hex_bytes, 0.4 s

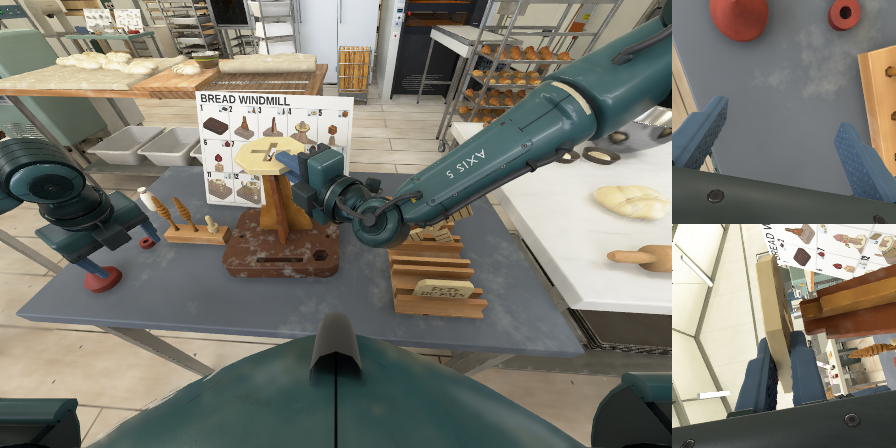R -89 207 346, -71 0 71, 0 100 0, 12. L -403 352 262, -22 97 13, 51 -1 86, 86. Base. Head 0 46. Camera 448, 0 72 69, 100 0 0

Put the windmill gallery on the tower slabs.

80085F85B800800800FFF80080080080080080037D800800800800800
